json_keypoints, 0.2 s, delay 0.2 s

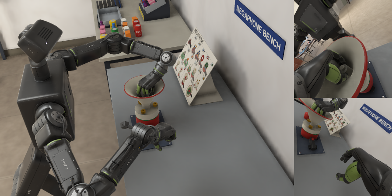R 450 -219 203, 15 15 -98, 69 69 21, 44, tips 15 17 124, 24 76 125, 7 77 125, -10 40 66, -21 39 59. L 436 152 173, -14 -4 -99, 95 28 -15, 25, tips 13 -25 124, 24 -65 125, 6 -65 126, -10 -43 56, -22 -42 51. Base. Camera 287 -1204 1163, 9 80 -59, 98 -18 -8
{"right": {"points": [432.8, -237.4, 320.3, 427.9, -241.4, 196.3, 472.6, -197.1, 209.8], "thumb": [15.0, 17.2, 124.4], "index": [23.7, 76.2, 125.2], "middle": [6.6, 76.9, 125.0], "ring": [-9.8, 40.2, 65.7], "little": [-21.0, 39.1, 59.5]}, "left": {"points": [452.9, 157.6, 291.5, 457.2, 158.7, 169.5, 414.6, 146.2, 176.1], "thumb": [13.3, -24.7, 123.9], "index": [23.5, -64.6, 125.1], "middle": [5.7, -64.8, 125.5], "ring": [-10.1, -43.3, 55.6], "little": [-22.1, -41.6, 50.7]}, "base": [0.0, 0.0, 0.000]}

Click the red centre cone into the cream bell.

{"right": {"points": [433.4, -237.5, 320.0, 428.3, -241.6, 195.9, 473.2, -197.1, 209.4], "thumb": [14.9, 17.3, 124.4], "middle": [6.5, 76.8, 125.0], "ring": [-9.9, 40.1, 65.4], "little": [-21.3, 39.1, 58.9]}, "left": {"points": [451.7, 162.2, 299.4, 457.9, 167.4, 176.9, 415.8, 139.5, 184.3], "thumb": [13.5, -21.2, 124.0], "index": [23.2, -69.0, 125.2], "middle": [5.8, -68.6, 126.0], "ring": [-10.4, -42.7, 55.9], "little": [-21.8, -41.6, 50.6]}}
